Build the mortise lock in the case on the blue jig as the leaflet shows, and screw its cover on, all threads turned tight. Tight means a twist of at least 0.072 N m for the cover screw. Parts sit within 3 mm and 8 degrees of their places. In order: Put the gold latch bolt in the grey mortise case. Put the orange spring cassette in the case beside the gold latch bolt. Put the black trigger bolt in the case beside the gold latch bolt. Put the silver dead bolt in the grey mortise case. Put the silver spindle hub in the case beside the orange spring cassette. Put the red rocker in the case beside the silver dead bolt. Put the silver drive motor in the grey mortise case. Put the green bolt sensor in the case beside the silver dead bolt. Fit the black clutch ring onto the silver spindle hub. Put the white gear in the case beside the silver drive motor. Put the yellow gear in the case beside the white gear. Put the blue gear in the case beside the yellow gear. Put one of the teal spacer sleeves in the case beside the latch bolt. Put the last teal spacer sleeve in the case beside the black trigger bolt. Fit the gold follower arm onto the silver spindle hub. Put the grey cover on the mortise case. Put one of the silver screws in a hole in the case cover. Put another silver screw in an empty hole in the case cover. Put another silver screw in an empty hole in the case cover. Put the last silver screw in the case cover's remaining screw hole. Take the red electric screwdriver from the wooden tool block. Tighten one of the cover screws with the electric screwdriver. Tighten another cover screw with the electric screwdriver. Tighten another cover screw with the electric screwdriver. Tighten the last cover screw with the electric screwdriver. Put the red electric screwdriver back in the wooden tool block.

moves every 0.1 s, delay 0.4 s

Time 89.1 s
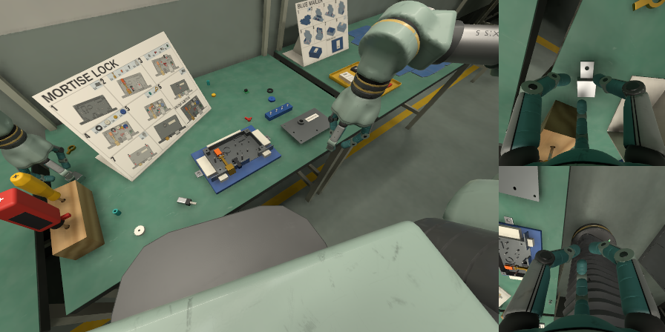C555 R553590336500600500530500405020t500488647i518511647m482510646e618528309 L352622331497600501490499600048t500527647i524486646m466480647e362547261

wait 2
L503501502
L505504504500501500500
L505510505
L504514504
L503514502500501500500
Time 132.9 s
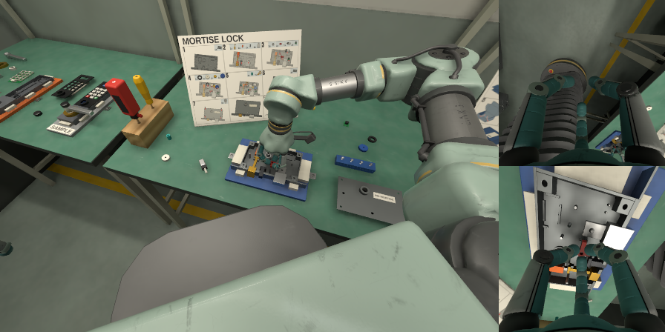C555 R515621343499600500445500417010t500487646i511507647m488506646e585548338 L375590268500600500440500580041t500521647i518489647m463478646e355545202

Re497499501
hold
hold
hold
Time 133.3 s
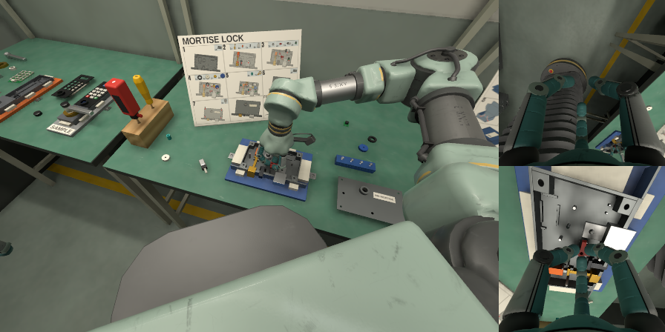C555 R515623342499600500444499417010t500487646i511507647m488506646e585548338 L375590268500600500440500580041t500521647i518489647m463478646e355545202

hold
Rt500502499i498498499m503499499
Rt500501500i499499500m501500500
Rt500499500i501500500m499500500
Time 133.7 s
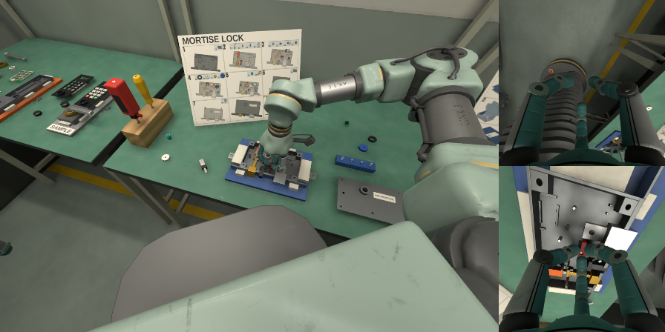C555 R515623342498600500444499417010t500487646i511507647m488506646e585548338 L375590268500600500440500580041t500521647i518489647m463478646e355545202

Rt500498500i502501500m498501500
Rt500498500m498501500
hold
Rt500499500i501501500
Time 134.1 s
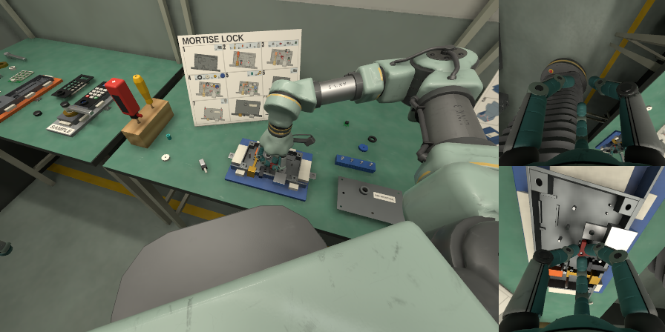C555 R515623342499600500444499417011t500487647i512507647m488507646e585548338 L375590268500600500440500580041t500521647i518489647m463478646e355545202

Rt500499500
hold
R502497500
R502493500
R501488500
R501483499
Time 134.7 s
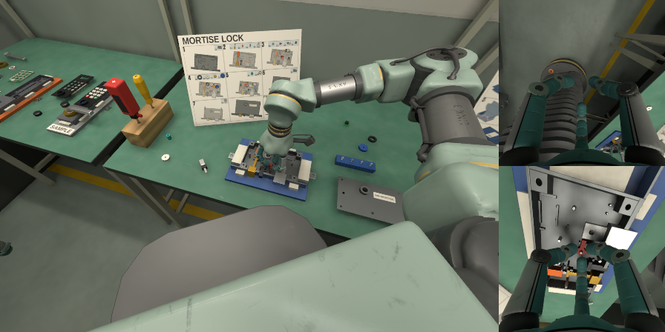C555 R515623342499600500444499417016t500484647i514508647m486508647e585548338 L375590268500600500440500580041t500521647i518489647m463478646e355545202

R501481499
R501481499
R501486499
hold
hold
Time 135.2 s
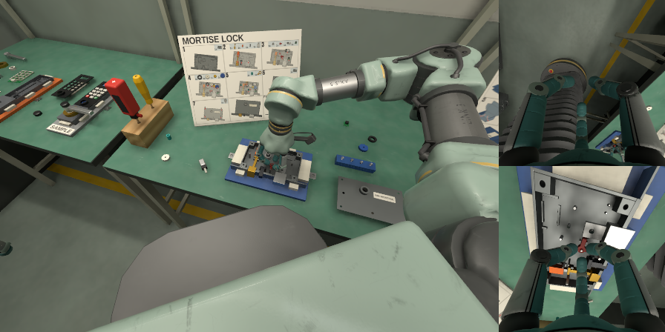C555 R515621342498600500444499417016t500484647i514508647m486508647e585547338 L375590268500600500440500580041t500521647i518489647m463478646e355545202

hold
hold
hold
hold
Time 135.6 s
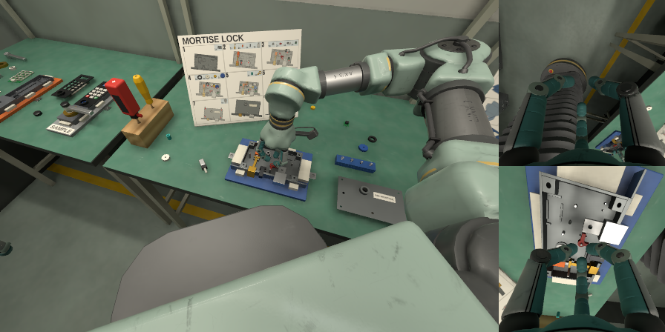C555 R515617342498600500444499417016t500484647i514508647m486508647e585544338 L375590268500600500440500580041t500521647i518489647m463478646e355545202

hold
R498494499t500493500i506503500m494504500
R494490499500497500500
R489488499500485500500i505503500m495503500
R484490499499471499500
R480492499499458499500
R477494499499450499500
R476496499499446499500
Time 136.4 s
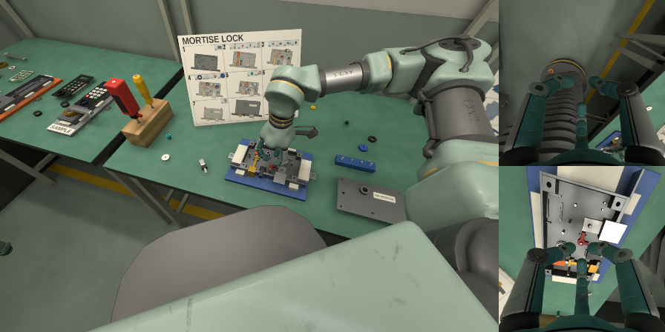C555 R514615342498600500445499416027t500478647i519510647m481511646e584543338 L375590268500600500440500580041t500521647i518489647m463478646e355545202

R475497499500444499500
R475498499500443499500
R475498499500443499500
R475498499500443499500
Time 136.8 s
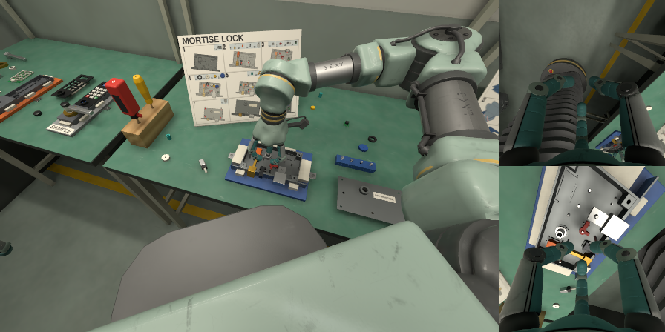C555 R510613342500600499475499403030t500477647i520511647m480512647e579540340 L375590268500600500440500580041t500521647i518489647m463478646e355545202

R475499498500444499500
R475499498500444499500
R475499498500444499500
R476499498500443499500
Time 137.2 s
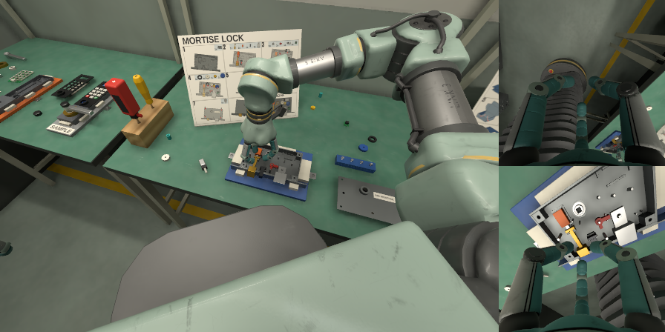C555 R501613342502600499539498408030t500477647i520511647m480512647e567536343 L375590268500600500440500580041t500521647i518489647m463478646e355545202

R476499498501443500500
R476499498501443500500
R476498499501443500500
R475498499501443500500
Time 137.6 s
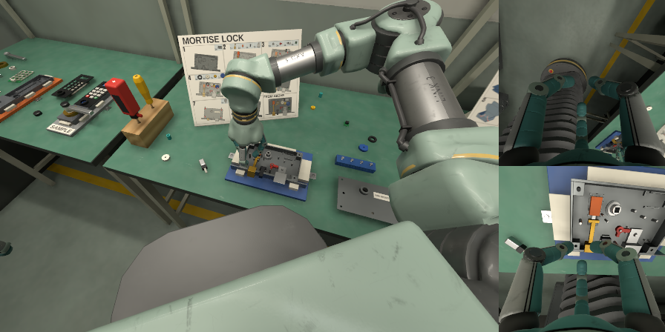C555 R494613342503600500578497438030t500477647i520511647m480512647e560533344 L375590268500600500440500580041t500521647i518489647m463478646e355545202

R476499499501443500500e472489498
R475499498501444500500
R476499498502444500500
R476499498502444500500
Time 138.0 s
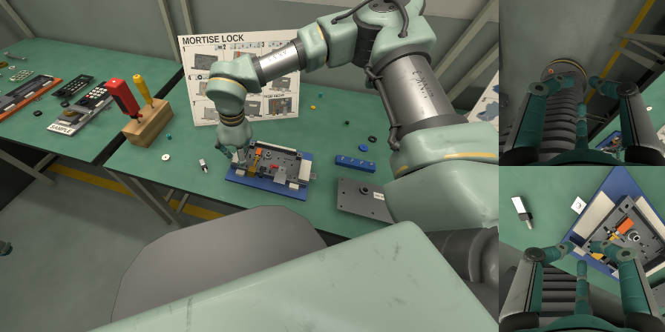C555 R486613342503600503600497499030t500477647i520511647m480512647e549530344 L375590268500600500440500580041t500521647i518489647m463478646e355545202

R476499498502443501500
R476499499501443501500
R476500499501443501500
R476502499501444501500
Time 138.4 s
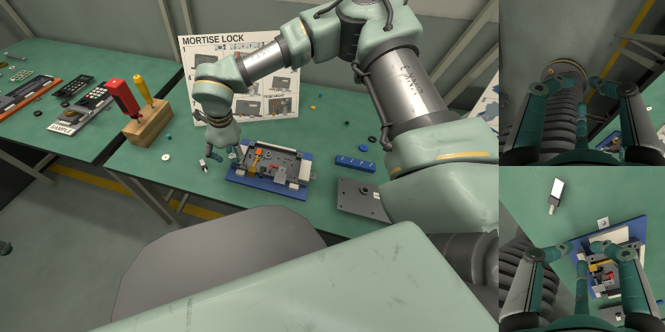C555 R479613341502600505588496547030t500477647i520511647m480512647e544527343 L375590268500600500440500580041t500521647i518489647m463478646e355545202

R476504499501443501500
R478507499501444501500
R479510499501445501500
R483515499501453501500
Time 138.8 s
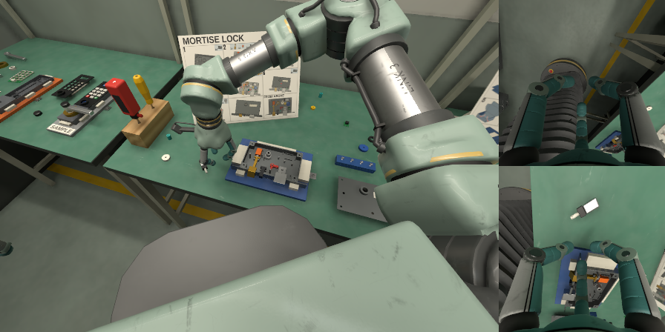C555 R472613341498600506548496588030t500477647i520511647m480512647e538526343 L375590268500600500440500580041t500521647i518489647m463478646e356545202

R486520499500463501500
R491520499500476501500
R496517499
R499510499
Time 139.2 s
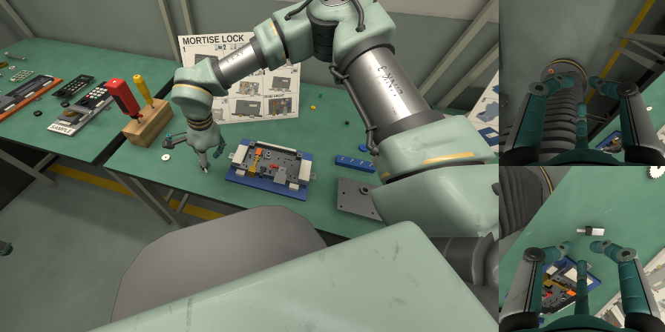C555 R465615341494600504493495600030t500477647i520511647m480512647e533527342 L375590268500600500440500580041t500521647i518489647m463478646e356545202

hold
hold
R501500499
hold
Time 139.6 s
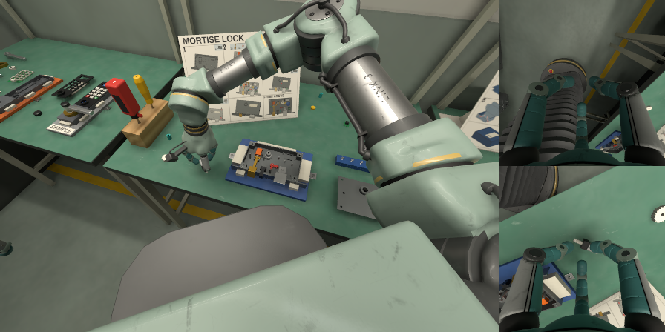C555 R461621341492600502461495592030t500477647i520511647m480512647e529531342 L375590268500600500440500580041t500521647i518489647m463478646e356545202

hold
Rt500499500
hold
Rt500499500
Rt500499500
Rt500499500
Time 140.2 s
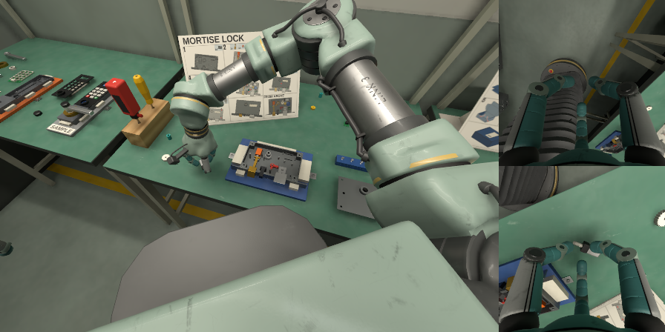C555 R460622341492600502460495591031t500476647i520511647m480512647e529532342 L375590268500600500440500580041t500521647i518489647m463478646e356545202

Rt500499500
Rt500498500
hold
Rt500498500
Rt500498500
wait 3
R501502499500498500500
R501506499500496500500
R501511499500495500500
R501514499500495500500
R501513499
R501509499
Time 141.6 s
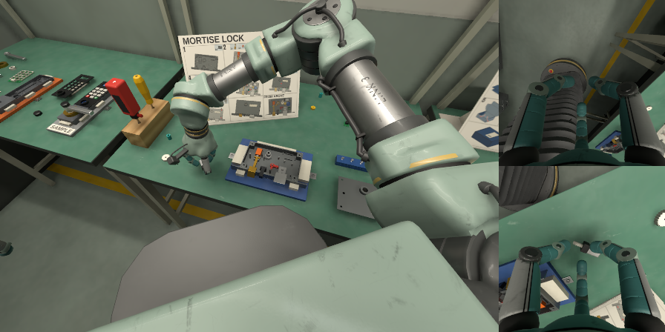C555 R460623341492600502459495591033t500472647i520511647m480512647e529533342 L375590268500600500440500580041t500521647i518489647m463478646e356545202

R502505499
hold
hold
hold
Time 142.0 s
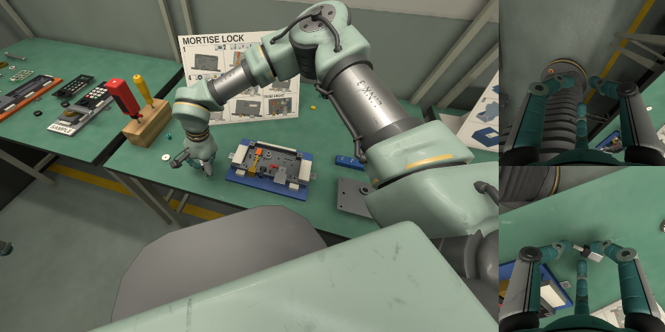C555 R460626341492600501455495589033t500472647i520511647m480512647e528535343 L375590268500600500440500580041t500521647i518489647m463478646e356545202

R501499499
hold
Ri493496500m507496500
hold
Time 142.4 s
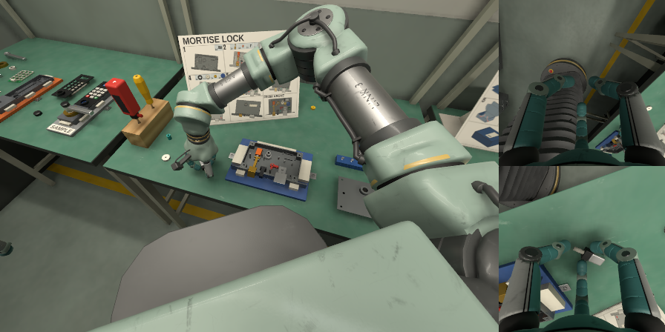C555 R461628340492600501455495589033t500472647i520511647m480512647e528536343 L375590268500600500440500580041t500521647i518489647m463478646e356545202

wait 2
Ri495498498m505498499
Ri493498497m507497498
Ri491498496m509497497
Ri489498495m510497496
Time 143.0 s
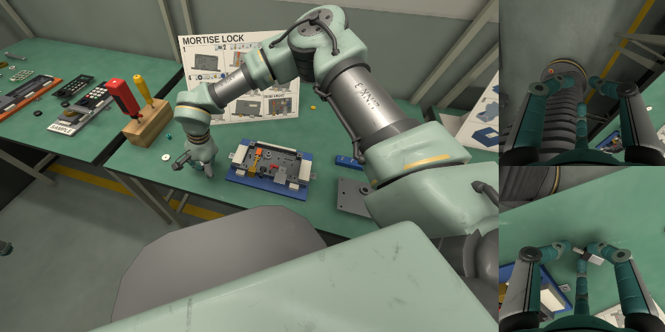C555 R460628340492600501455495589026t500472647i516508648m484508647e528536343 L375590268500600500440500580041t500521647i518489647m463478646e356545202

Ri488498495m511498495
Ri487499495m512499495
hold
hold
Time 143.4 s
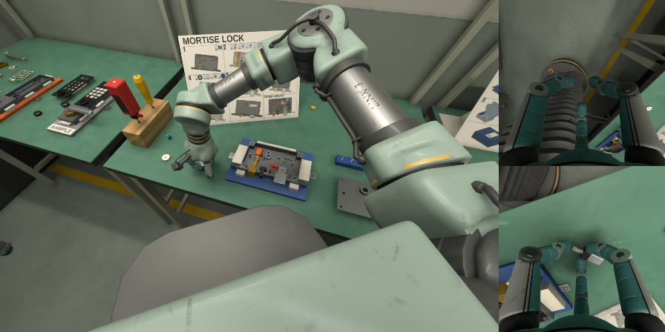C555 R460628340492600501455495589025t500472647i515507647m485507647e528536343 L375590268500600500440500580041t500521647i518489647m463478646e356545202

R501498499
R501496500
R501490500
R501484500500501500500
R502477499499507500500
R504473499497515499500
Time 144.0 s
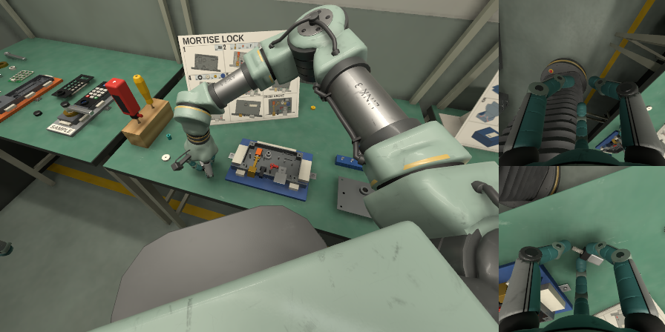C555 R460628340492600501455495589024t500472647i515507647m486507647e528536343 L375590268500600500440500580041t500521647i518489647m463478646e356545202

R508469500495524498500
R513466502493531498500
R521467504491537498500
R530470506490541499500
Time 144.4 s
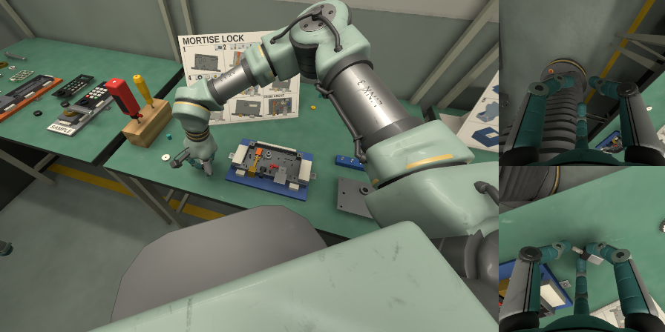C555 R461624340492600501457496590024t500472647i515508647m486507647e529533342 L375590268500600500440500580041t500521647i518489647m463478646e356545202

R538477507490543500500
R543484508490544501500
R546491508490544502500
R547495508490544503500
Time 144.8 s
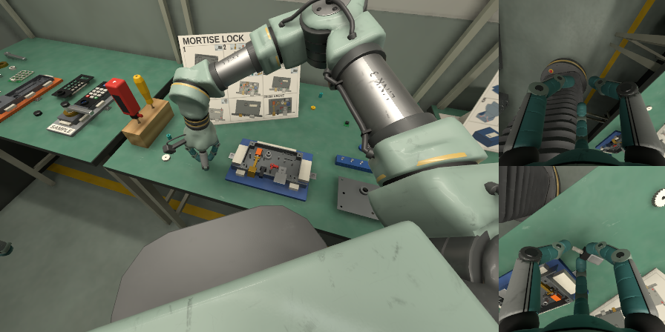C555 R463616341494600497482501598024t500472647i515508647m486507647e532529342 L375590268500600500440500580041t500521647i518489647m463478646e356545202

R548498508491544505500
R549499507491544506500
R549499507492544507500
R549499507492544507500
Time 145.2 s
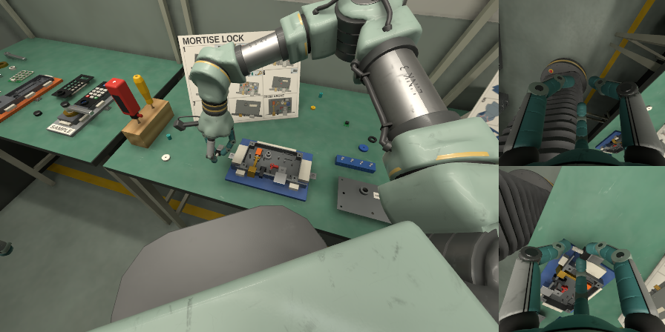C555 R474610343490599491526512596024t500472647i515508647m486507647e546528344 L375590268500600500440500580041t500521647i518489647m463478646e356545202

R549499507493544508500
R549499507494544509500
R549500506496544509500
R549499506497544510500e563512468
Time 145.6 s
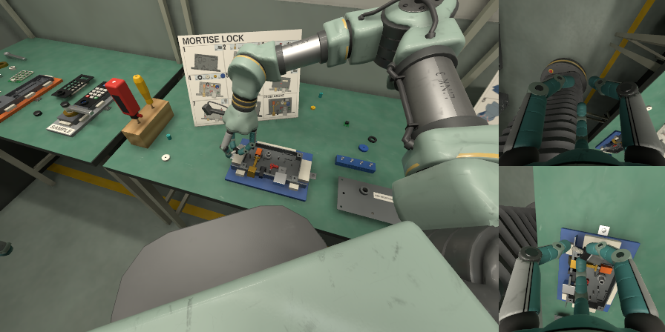C555 R488610346480597488564522574024t500472647i515508647m486507647e566531342 L375590268500600500440500580041t500521647i518489647m463478646e355545202

R548499505498544510500
R548500506499544510500
R546501505500542510500
R543503505501539509500
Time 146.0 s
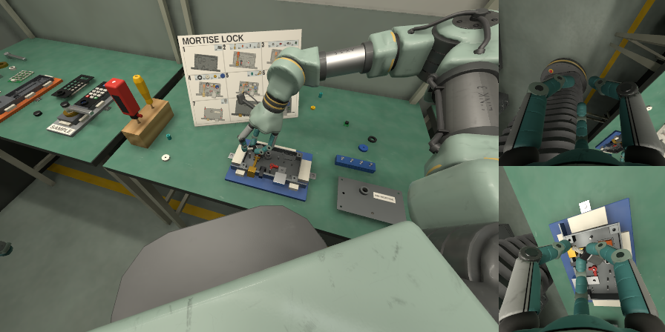C555 R503610349466594495589534532024t500472647i515508647m486507647e592537334 L375590268500600500440500580041t500521647i518489647m463478646e355545202

R539507504501528507500
R534511504501517504500
R524512503
R514510502
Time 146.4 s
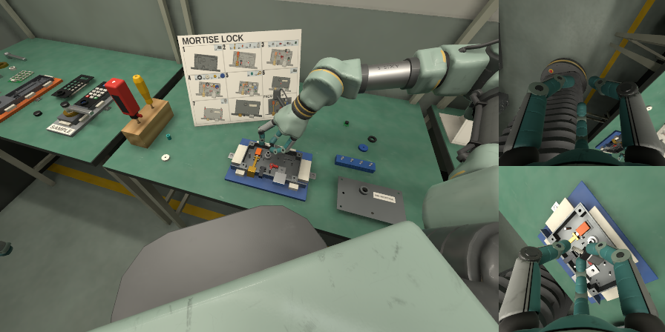C555 R517610352458590511590543491024t500472647i515508647m486507647e608541323 L375590268500600500440500580041t500521647i518489647m463478646e355545202

R506506500500501500500
hold
R501500499
hold
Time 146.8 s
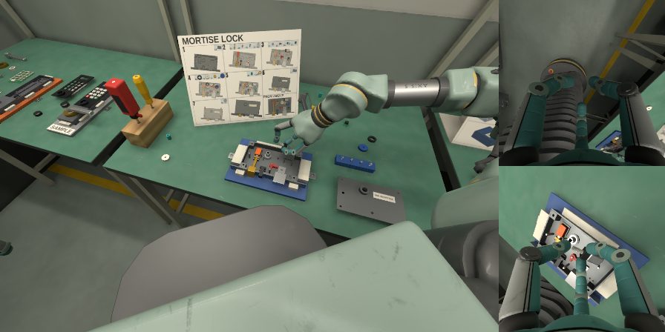C555 R525612353457588520585547475024t500472647i515508647m486507647e615544317 L375589268500600500440500580041t500521647i518489647m463478646e355545202

hold
hold
hold
hold
hold
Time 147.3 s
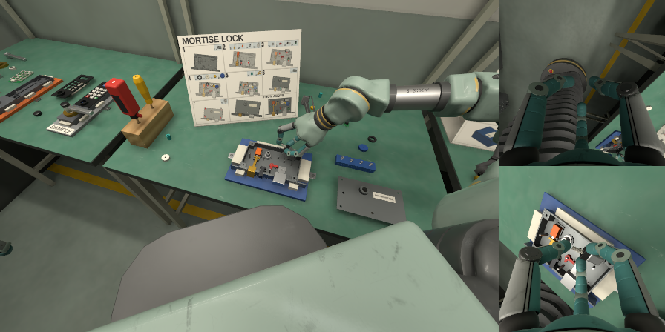C555 R527614353457588520584547474024t500472647i515508647m486507647e616545316 L375590268500600500440500580041t500521647i518489647m463478646e355545202

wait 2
R501500499500499500500
R501501499499496499500
R502503499499495498500
R501505499
R501506499
R501507499
R501506499
R501506499
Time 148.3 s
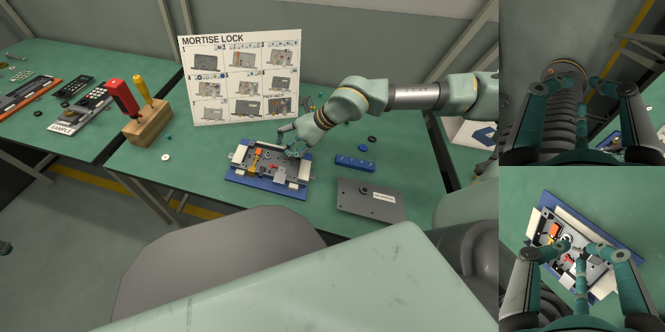C555 R527615353458589518586546477024t500472647i515508647m486507647e615544316 L375590268500600500440500580041t500521647i518489647m463478646e355545202

R500505499
R500505499
R501504499
R501503499
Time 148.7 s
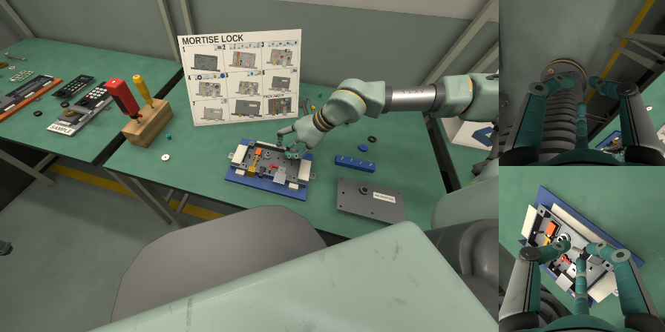C555 R527617353458589518586545478024t500472647i515508647m486507647e615545317 L375590268500600500440500580041t500521647i518489647m463478646e355545202

R502501499
R502501499i498500500m502502499
R503501499i498501500m503502498
R503500499i497502500m505503498
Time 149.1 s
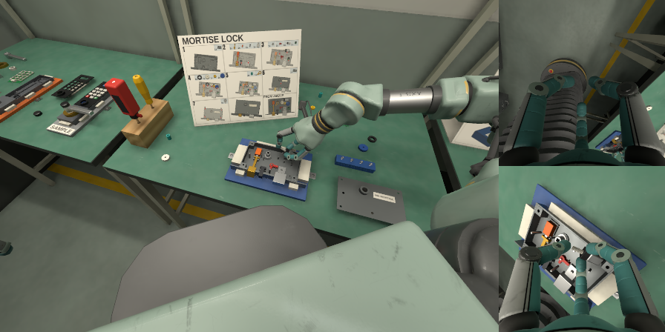C555 R527619353458589518586545477024t500472647i514507647m485507647e615546317 L375590268500600500440500580041t500521647i518489647m463478646e355545202

R503500499i496504500m509503497
Ri496505500m511502497
Ri495506500m513502496
Ri494507500m515501496
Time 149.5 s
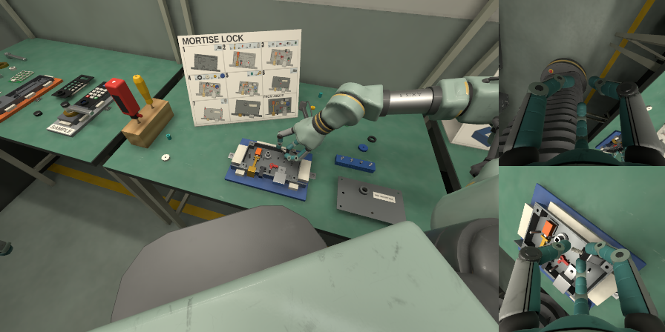C555 R528619353458589518586545478025t500472647i514506647m484508647e615546317 L375590268500600500440500580041t500521647i518489647m463478646e355545203

Ri494508499m516500495
R501499500500500500500i492509498m517499494
Rm517497493
Ri490508497m517496492
